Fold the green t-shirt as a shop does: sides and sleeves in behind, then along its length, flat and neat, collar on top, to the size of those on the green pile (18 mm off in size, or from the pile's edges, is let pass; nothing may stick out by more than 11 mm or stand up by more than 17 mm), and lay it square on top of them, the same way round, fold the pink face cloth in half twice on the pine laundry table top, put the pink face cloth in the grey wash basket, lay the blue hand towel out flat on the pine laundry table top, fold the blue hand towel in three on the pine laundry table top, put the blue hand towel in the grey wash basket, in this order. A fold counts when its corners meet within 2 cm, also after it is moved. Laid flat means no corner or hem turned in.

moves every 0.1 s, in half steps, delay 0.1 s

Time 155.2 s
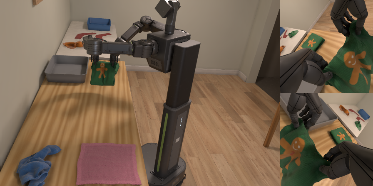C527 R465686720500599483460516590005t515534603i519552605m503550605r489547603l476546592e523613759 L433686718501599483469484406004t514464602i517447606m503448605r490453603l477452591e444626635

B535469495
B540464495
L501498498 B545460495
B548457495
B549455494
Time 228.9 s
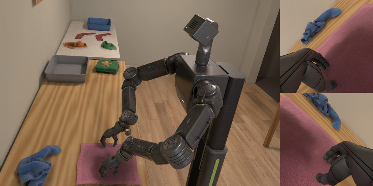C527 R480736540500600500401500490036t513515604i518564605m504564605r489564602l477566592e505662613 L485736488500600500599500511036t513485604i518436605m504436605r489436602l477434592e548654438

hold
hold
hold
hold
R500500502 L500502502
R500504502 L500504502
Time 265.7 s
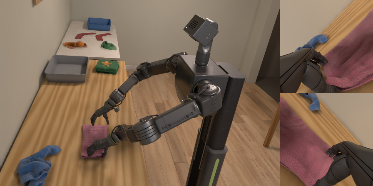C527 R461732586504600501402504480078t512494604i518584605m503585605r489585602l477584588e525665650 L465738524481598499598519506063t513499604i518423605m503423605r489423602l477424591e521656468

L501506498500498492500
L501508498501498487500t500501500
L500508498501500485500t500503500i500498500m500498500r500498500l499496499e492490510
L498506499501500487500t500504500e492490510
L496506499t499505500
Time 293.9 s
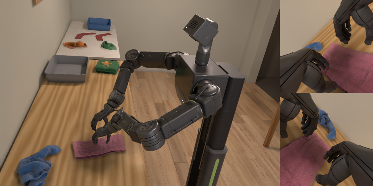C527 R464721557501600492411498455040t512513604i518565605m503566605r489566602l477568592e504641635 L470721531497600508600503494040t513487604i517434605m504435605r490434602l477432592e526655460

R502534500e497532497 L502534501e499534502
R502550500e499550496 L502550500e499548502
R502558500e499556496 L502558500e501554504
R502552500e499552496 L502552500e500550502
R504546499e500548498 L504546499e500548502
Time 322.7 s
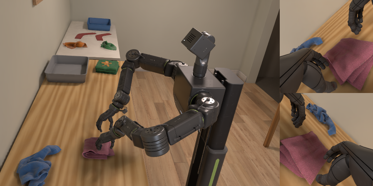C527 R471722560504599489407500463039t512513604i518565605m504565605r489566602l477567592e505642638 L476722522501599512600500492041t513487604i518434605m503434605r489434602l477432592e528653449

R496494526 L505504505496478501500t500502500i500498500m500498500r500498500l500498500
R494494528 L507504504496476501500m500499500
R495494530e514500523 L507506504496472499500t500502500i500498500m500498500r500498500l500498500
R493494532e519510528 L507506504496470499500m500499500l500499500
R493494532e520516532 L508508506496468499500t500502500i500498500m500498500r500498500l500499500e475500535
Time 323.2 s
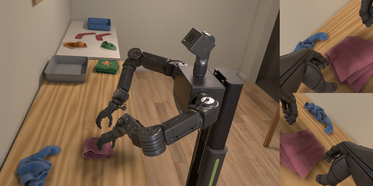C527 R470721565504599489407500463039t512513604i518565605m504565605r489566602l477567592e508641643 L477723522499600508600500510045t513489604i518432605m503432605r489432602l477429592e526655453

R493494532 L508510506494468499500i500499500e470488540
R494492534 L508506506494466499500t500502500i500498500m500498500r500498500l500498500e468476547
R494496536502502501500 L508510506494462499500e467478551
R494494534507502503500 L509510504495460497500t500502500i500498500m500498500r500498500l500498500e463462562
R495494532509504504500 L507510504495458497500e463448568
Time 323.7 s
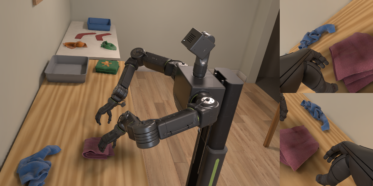C527 R468720573504599489407500463039t512513604i518565605m504565605r489566602l477567592e512642650 L479726524498600504593500536050t512492604i518430605m503430605r489429602l477427592e520653462

R494494528511504504500 L507510503495458497500t500502500i500498500m500498500r500498500l500499500e465444576
R496494526511506504500 L507510503495462497500e472458570
R498496525511506504500 L507512503496468499500e481470560
R499496521509504504500 L506512501496476499500e487490542
R498496519507502503500 L506514501498484499500e493496532
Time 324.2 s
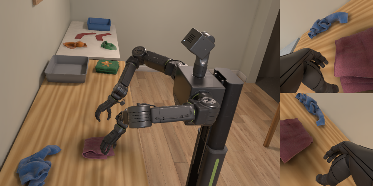C527 R466719580501600496406500467039t512513604i518565605m504565605r489566602l477567592e514641652 L480729525500600501578500562054t512494604i518427605m503427605r489427602l477425592e513644477

R499496515 L504518499
R501498512 L502522500500496500500
R500498510502500501500 L502526500
R500500510e506506509 L504526499
Re503510503 L503520497
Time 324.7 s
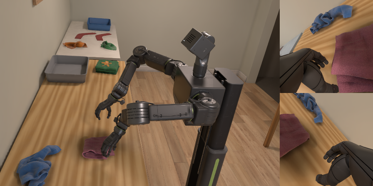C527 R466719584500600499405500468039t512513604i518565605m504565605r489566602l477567592e516640654 L480733525500600500573500568054t512494604i518427605m503427605r489427602l477425592e512645482

hold
L502502500
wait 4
R501498498
hold
hold
R503498497 L501504498
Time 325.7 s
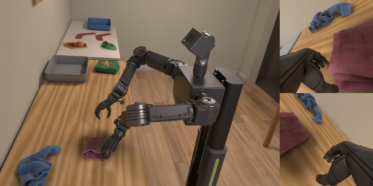C527 R466719585500600500405500468039t512513604i518565605m504565605r489566602l477567592e516641655 L480736525500600500573500568054t512494604i518427605m503427605r489427602l477425592e512647482

L501510496
L501516496
R501498498 L501516498
L501510498
hold
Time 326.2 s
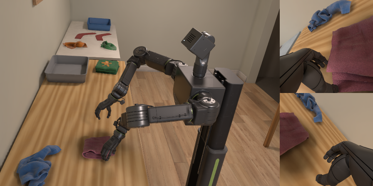C527 R466719585500600500405500468039t512513604i518565605m504565605r489566602l477567592e516641655 L480739525500600500573500568054t512494604i518427605m503427605r489427602l477425592e512649483

hold
L504500499
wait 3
L501502498
L501504498
Lt500501500
L502504500
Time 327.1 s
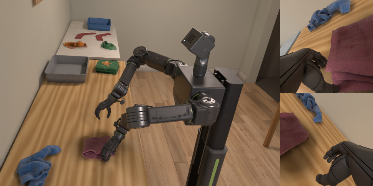C527 R466719585500600500405500468039t512513604i518565605m504565605r489566602l477567592e516641654 L480739525500600500573500568054t512494604i518427605m503427605r489427602l477425592e512649483

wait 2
Lt500498500i500502500m500502500r500502500l500502500
L504504499t501492500i500504500r500506500l500506500
L504504501502498500500t501483499i500508500m500504500
Lt502474496i500514499m500506499r500505500
Lt502473494i500516498m500509499r500504500l500503500
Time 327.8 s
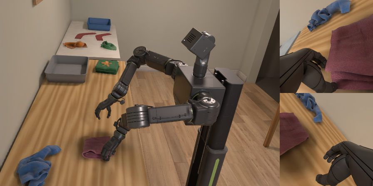C527 R466719585500600500405500468039t512513604i518565605m504565605r489566602l477567592e516641654 L481739525500600500573500568042t513485604i517431605m503430605r489432602l477431592e512650483

L504502499500498500500i500514498m500509499r500507500l500506500
L504502501t500493498i500508499m500507499r500507500l500507500
L504502501500498498500t499504502i500501500m500503500r500504500l500504500
L504502501500498498500t499514505i500496502m500499501r500500501l501500500
L504502499500496500500t499518505i500493502m500497502r500498500l500498500
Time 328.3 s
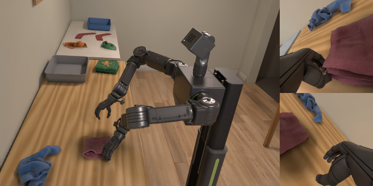C527 R466719585500600500405500468039t512513604i518565605m504565605r489566602l477567592e516641654 L481740525500600500572500569011t514466601i517445604m503440604r489440602l477438592e512650483

L502502500t499514503i500495502m500500501r501500500l500500499
L502504500500496500500t499510501i500495501r500501500l500501500
Lt500504501i500499501m500503500r500503500l500502500
L504504499500496500500t500497500i500501500m500501500r500506500l500506500
L504504499502496500500t501488498i500504499m500502499
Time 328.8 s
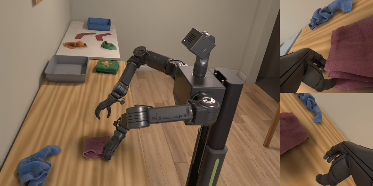C527 R466719585500600500405500468039t512513604i518565605m504565605r489566602l477567592e516641654 L481739526500600500570500571027t512480604i517442605m503440605r489440602l477438592e512650484

L504504499502494500500t502479494i500509497m500504498r500504500
L502504500500494498500t503475491i500513497m500506498r500502500l500502500
L502502500500494500500i500511497m500506498r500502500l500502500
L504500501500494500500i500508498m500505499r500503500l500503500
L504502501500492500500t501488495i500509497r500503500l500503500
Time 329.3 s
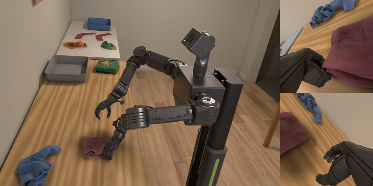C527 R466719585500600500405500468039t512513604i518565605m504565605r489566602l477567592e516641654 L481740526500600500567500574003t514463600i518449604m503447603r490446602l477444592e512651484

L504502501500492500500i499510497m500503500r500503500l500503500
Lt501487495i499511497
Lm500503500r500502500l500502500
L501504498i500512497r500502500l500502500
L501504498t501490496i500511497r500503500l500503500
Lt501494498i500509498
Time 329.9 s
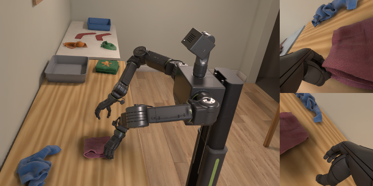C527 R466719585500600500405500468039t512513604i518565605m504565605r489566602l477567592e516641654 L481740526500600500564500577001t514462601i517448604m503449604r490450602l477449591e511651485

Lt500498499i500507498m500501500r500502500
Lt500500501i500505499
Lt500501500m500500501e498494509
L502498500t499503501i500503499m500499500r500499500l500499500
L502494500t499508502i500499500m500498501r500495500l500495500
L504492499t499511502i500496500m500496500r500492500l500493500
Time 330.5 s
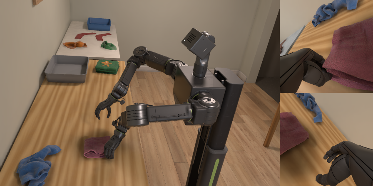C527 R466719585500600500405500468039t512513604i518565605m504565605r489566602l477567592e516641654 L481739526500600500564500577004t513466602i518450605m503449604r490452602l476450591e511650486

L503490497t500510502i500496501m500497501
L505490497t500509501i500494501m500495501r500494500l500494500e499486502
L507488494t500504500i500497500m500498500r500497500l500497500
L509484494t500504500i500496500m500496500r500496500l500495500
L510480489t500501500i500499500m500499500r500498500l500498500
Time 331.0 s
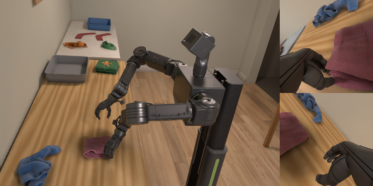C527 R466719585500600500405500468039t512513604i518565605m504565605r489566602l477567592e516641655 L482737526500600500564500577022t513478604i518443605m503444605r490443602l476442592e511647486

L507478488t500504500i500497500m500496500r500496500l501496500
L505480488500502500500t500502500m500498500r500498500l501498500e502478491
L504482491500508500500t500503500i500497500m500497500r500497500l500497500
L504484491500514500500t500502500
L504486489500522498500t500503500i500498500m500498500r500498500l500498500
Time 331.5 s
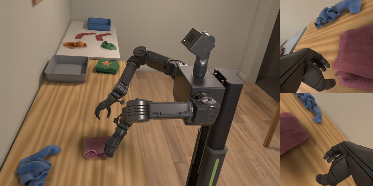C527 R466719585500600500405500468039t512513604i518565605m504565605r489566602l477567592e516641654 L483733524500600500566500575029t512481604i518440605m503440605r490439602l477437592e511643484

L502486489500530498500i500498500m500498500r500498500l500498500
L500486490500536500500
L500488490500540500500t500502500i500498500m500498500
L500488492500542500500i500499500r500499500l500499500e510474471
L500488492500542500500i500499500r500499500l500499500e510474473
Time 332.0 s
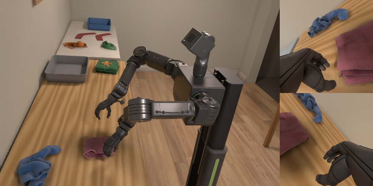C527 R466719585500600500405500468039t512513604i518565605m504565605r489566602l477567592e516641654 L483730522501600500583499556035t512484604i518437605m503437605r490437602l477435592e513638478

L499486494500540500500
L499486494500536500500t500501500i500499500m500499500r500499500l500499500e513490466
L499486494502532500500e515502459
L499486494502530500500i500499500r500499500l500499500e518510453
L497488495502528500500e518516455
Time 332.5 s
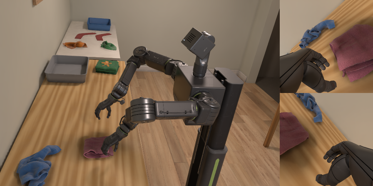C527 R466719585500600500405500468039t512513604i518565605m504565605r489566602l477567592e516641654 L482727521501600500596499529037t512485604i518436605m503436605r490435602l477434592e515635471

L497488495500526502500t501501500i500499500m500499500r500499500l500499500e518520457
L497490495500524502500e519522459
L497490495500524500500e519522460
L497490497500522500500t500501500e518520465
L497490497502522500500e517512469
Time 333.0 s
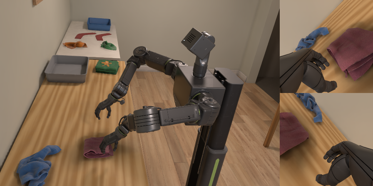C527 R466719585500600500405500468039t512513604i518565605m504565605r489566602l477567592e516641654 L481725520501600500600499509039t513486604i518435605m503435605r490435602l477433592e520638462

L497492497502520500500e513508478
L497490497500518502500r500499500l500499500e512504481
L498492499500516502500e509500486
L498494499500516500500e507496488
hold
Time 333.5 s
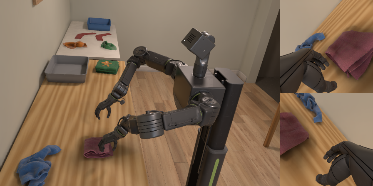C527 R466719585500600500405500468039t512513604i518565605m504565605r489566602l477567592e516641654 L480723519501600500600499495039t513487604i518435605m503435605r489434602l477432592e523640456

hold
L502498500
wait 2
L493500497501494504500t500501500i500499500m500499500
L485502497501488506500i500498500r500499500l500499500
L481506496499484506500
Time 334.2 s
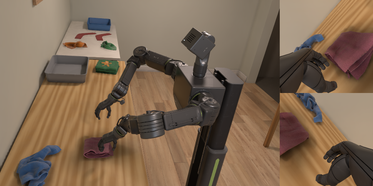C527 R466719585500600500405500468039t512513604i518565605m504565605r489566602l477567592e516641654 L479723519501600500600499492040t513487604i518435605m503435605r489434602l477432592e523640455

L479508497499482506500t500502500m501499500r500499500l500498500
L477512497499480506500r500499500
L474514496500480508500i500499500m500498500r500499500
L476520495500480508500m500499500
L481524496500482508500
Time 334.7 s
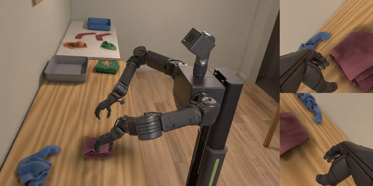C527 R466719585500600500405500468039t512513604i518565605m504565605r489566602l477567592e516641654 L473725519496600500600504506043t513489604i518433605m504433606r489432602l476430592e521644458

L487526499499484506500
L494528499499488504500e490520519
L496534501499492504500
L499538504
L502534508500498502500
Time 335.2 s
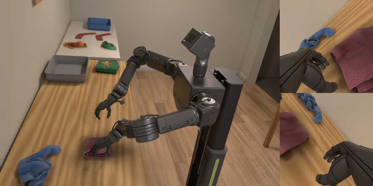C527 R466719585500600500405500468039t512513604i518565605m504565605r489566602l477567592e516641654 L470732518492600499598509517044t513489604i518433605m504432606r489432602l476430592e519649462

L502526510500498502500
L501514514
L499506521500498500500
L500502516
hold
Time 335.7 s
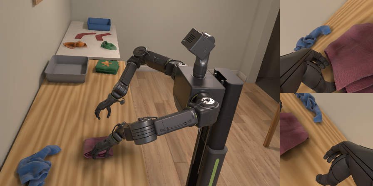C527 R466719585500600500405500468039t512513604i518565605m504565605r489566602l477567592e516641655 L470737521491600499598509519044t513489604i518433605m504432606r489432602l476430592e518654466

hold
hold
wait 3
L502502500
hold
L501504498
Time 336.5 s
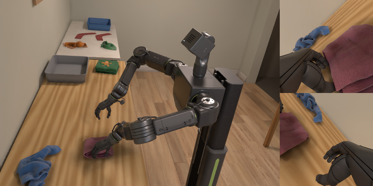C527 R466719585500600500405500468039t512513604i518565605m504565605r489566602l477567592e516641655 L469738522491600498598509519044t513489604i518433605m504432606r489432602l476430592e518655467

L501504498
L501504498
L502504500
L502504500
hold
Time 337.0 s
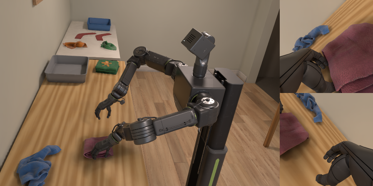C527 R466719585500600500405500468039t512513604i518565605m504565605r489566602l477567592e516641655 L469739522491600498598509519044t513489604i518432605m504432606r489432602l476430592e518655467

hold
Lt500502500i500499500m500499500r500499500l500499500
L501502498500500498500
Lt500504500i499497500m500498500r500498500l500498500
L504502499501500496500r500498500
L506502499501500496500t500506500i499495500m500497500r500497500l501499500
L506502499501500496500t500507500i500495500l501499500
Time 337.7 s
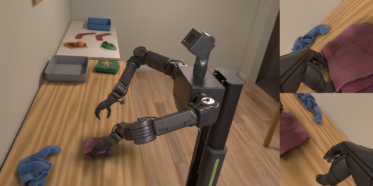C527 R466719585500600500405500468039t512513604i518565605m504565605r489566602l477567592e516641654 L470739522493600499598507519047t513490604i517430605m503431605r489430602l476428592e518655467

L508502498t500509500i500493500m500496500r500496500l501498500
L508502500501502498500t500510500i500493500m500496500r500496500
L510502500501504498500t500510500i500493500m500496500r500496500l500496499
L512502499501504496500t500512499i501492499m500495499r500495500l500495499
L510502500500504498500t500511499m500496500
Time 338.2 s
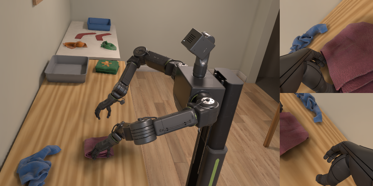C527 R466719585500600500405500468039t512513604i518565605m504565605r489566602l477567592e516641655 L471739522495600500598505518060t513497605i517423605m503425605r489425602l477424591e518655466

Lt500508499m500498500l500497499
L504502499t500498500
Lt500492501i500504501m500502500r500504500l500503501
Lt500484502i500509502m500504500r500506500l500505502
Lt501478500i500514501m500506499
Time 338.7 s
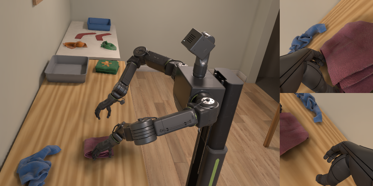C527 R466719585500600500405500468039t512513604i518565605m504565605r489566602l477567592e516641654 L472739522496600499599504517067t513500604i518418605m503423605r489424602l477422591e518655466

Lt501485500i500512501r500504500l500503501
Lt500494499m500503500r500504500l500504500
Lt500497499i500510499m500507500r500508500l500509500
Lt500499499i500508499r500509500l500508500
Lt500501499m500505500l500506500
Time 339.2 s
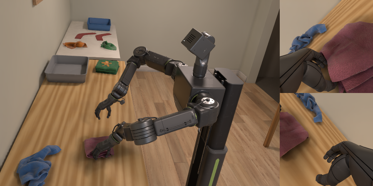C527 R466719585500600500405500468039t512513604i518565605m504565605r489566602l477567592e516641654 L472739522496600499599504517040t513483604i518430605m503431605r489433602l477432592e518655466

Lt500501500i500505500m500504500r500506500l500505500
Lt500502500
L504500499500500502500
L506498499498500509500r500502500l500502500
L506498499498500511500
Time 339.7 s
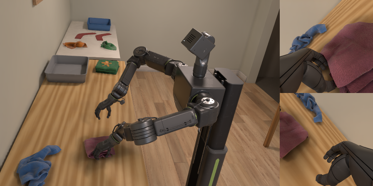C527 R466719585500600500405500468039t512513604i518565605m504565605r489566602l477567592e516641654 L472739522495600499598505517037t513485604i518434605m503437605r489440602l477438592e518655466

L508498500498500509500
L508498500
L508498500
L508498500500500502500r500501500
L511498502t499501500l500501500
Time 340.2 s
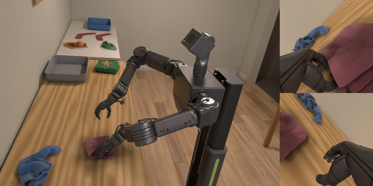C527 R466719585500600500405500468039t512513604i518565605m504565605r489566602l477567592e516641655 L473739522490599498598510517037t513485604i518436605m503437605r489441602l477440592e518656466

L513500503
L513500503
L511500502
hold
hold
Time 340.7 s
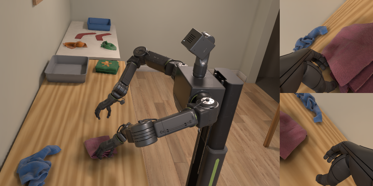C527 R466719585500600500405500468039t512513604i518565605m504565605r489566602l477567592e516641655 L475739523489599498598511517037t512486604i518436605m503437605r489442602l477440592e519657465

hold
L503490493
L504482489i500500501r500497500l500497500e502484491
L508476484t500502500i500499500m500498500r500493500l500493500e505478485
L512474481i500497500m500496501r500491500l500491500e506476482
L515470486500502498500t500502501
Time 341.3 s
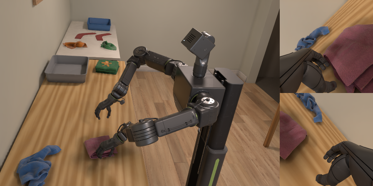C527 R466719585500600500405500468039t512513604i518565605m504565605r489566602l477567592e516641654 L476736521489599498598511517039t512487604i518435605m503436605r489438602l477436592e519655464

L519468493499504496500t500502501r500496500
L525466500501510494500m500499500
L530466503500514492500
L532466505502518489500
L532470505502518489500i500499500l500499500
